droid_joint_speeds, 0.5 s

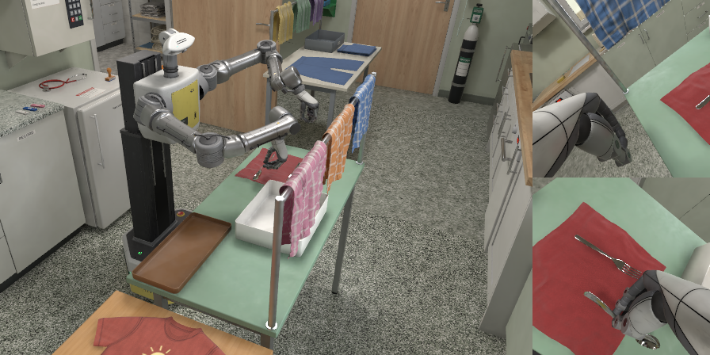R joints 77 40 -59 82 -93 101 -124, 558 -63 896, -66 0 -75, 75 0 -66, 0, tips 18 45 134, 24 58 135, 6 58 135, -11 53 131. L joints 79 84 -77 130 61 -65 73, 612 298 953, 0 0 -100, -100 1 0, 0, tips 19 -44 122, 19 -57 124, 7 -47 73, -11 -44 65. Torso joints 598. Base. Camera 1199 -1655 1847, -32 80 -51, 92 40 4

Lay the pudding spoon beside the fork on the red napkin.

[0.16, -0.34, -0.06, -0.52, -0.09, -0.08, -0.16, 1.00, -0.002, 0.000, 0.000, 0.000, 0.000, 0.000, 0.000, 0.000, 0.000, 0.000, 0.000, 0.000, 0.00, 0.00, 0.00, 0.00, 0.00, 0.00, 0.00, 1.00, 0.000, 0.000, 0.000, 0.000, 0.000, 0.000, 0.000, 0.000, 0.000, 0.000, 0.000, 0.000, 0.000, 0.000, 0.000, 0.000]
